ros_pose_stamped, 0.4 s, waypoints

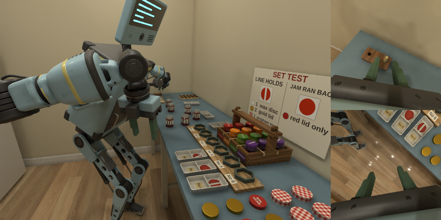R 406 -407 225, 2 19 -98, 99 -10 0, 55. L -35 896 75, -51 50 -71, 70 71 0, 30. Base. Camera 624 -836 460, -31 89 -32, 94 33 -1
right_pose: {position: {x: 0.4060, y: -0.4067, z: 0.2247}, orientation: {x: -0.739, y: -0.666, z: -0.072, w: 0.065}}
right_gripper: {position: 0.0553}
left_pose: {position: {x: -0.0347, y: 0.8960, z: 0.0754}, orientation: {x: -0.352, y: -0.854, z: -0.144, w: 0.355}}
left_gripper: {position: 0.0303}
base: {forward: 0.0000, left: 0.0000, turn_left: 0.000}

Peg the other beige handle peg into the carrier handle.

right_pose: {position: {x: 0.4058, y: -0.4068, z: 0.2246}, orientation: {x: -0.739, y: -0.666, z: -0.072, w: 0.065}}
left_pose: {position: {x: -0.0439, y: 0.9045, z: 0.0580}, orientation: {x: -0.352, y: -0.854, z: -0.145, w: 0.355}}
base: {forward: 0.0001, left: -0.0002, turn_left: 0.000}
